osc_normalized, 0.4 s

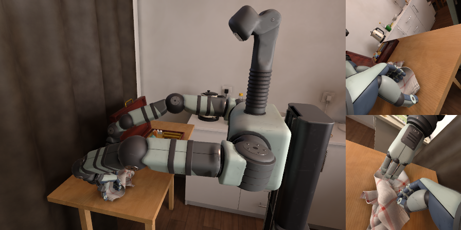R 603 -19 46, -30 -20 -93, 54 77 -34, 0, tips 13 38 102, 17 48 105, 3 48 104, -10 46 102. L 568 80 27, -2 -3 -100, 29 96 -3, 54, tips 12 -6 104, 17 -73 105, 4 -72 105, -10 -73 102. Base. Camera 147 720 637, 24 -91 -34, -97 -25 1

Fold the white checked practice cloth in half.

[0.000, 0.000, 0.000, 0.000, 0.000, 0.000, 1.00, -0.002, 0.013, 0.000, 0.000, 0.000, 0.000, 0.000, 0.000, 0.000, 0.000, -0.006, 0.000, -0.001, -0.001, -0.067, 0.000, 0.000, 0.000, -0.34, 0.000, 0.000, 0.000, 0.000, 0.000, 0.000, 0.000, 0.000, 0.000, 0.000, 0.000, 0.000, 0.000, 0.000, 0.000]
